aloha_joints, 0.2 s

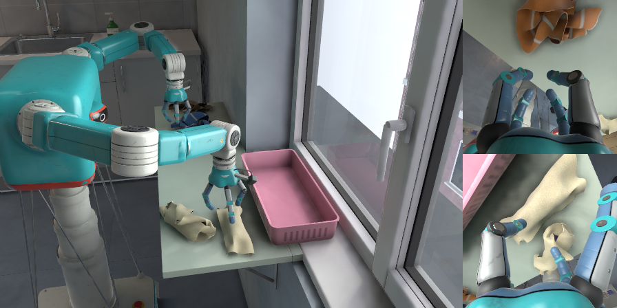R joints 81 67 -84 98 94 -76 -135, 485 -314 89, 0 -1 -100, -100 -4 0, 59, tips 0 -36 123, 96 0 108, 0 36 123, -96 0 109. L joints 88 64 -80 121 -84 81 74, 388 211 138, -2 0 -100, 100 -1 -2, 34, tips 0 24 123, 24 0 123, 0 -24 123, -24 0 123. Torso joints 386. Base. Camera 335 -1285 768, 15 87 -47, 98 -18 -1
[1.528, 1.122, -1.395, 2.114, -1.467, 1.411, 1.291, 0.27, 0.000, 0.024, 0.123, 0.024, 0.000, 0.123, 0.000, -0.024, 0.123, -0.024, 0.000, 0.123, 1.419, 1.173, -1.468, 1.714, 1.636, -1.321, -2.364, 0.47, 0.000, -0.036, 0.123, 0.096, 0.000, 0.108, 0.000, 0.036, 0.123, -0.096, 0.000, 0.109, 0.386, 0.000, 0.000, 0.000]

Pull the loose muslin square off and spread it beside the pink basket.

[1.528, 1.122, -1.395, 2.114, -1.467, 1.410, 1.291, 0.27, 0.000, 0.024, 0.123, 0.024, 0.000, 0.123, 0.000, -0.024, 0.123, -0.024, 0.000, 0.123, 1.432, 1.225, -1.452, 1.818, 1.643, -1.342, -2.361, 0.47, 0.000, -0.036, 0.123, 0.096, 0.000, 0.108, 0.000, 0.037, 0.123, -0.096, 0.000, 0.109, 0.385, 0.000, 0.000, 0.000]
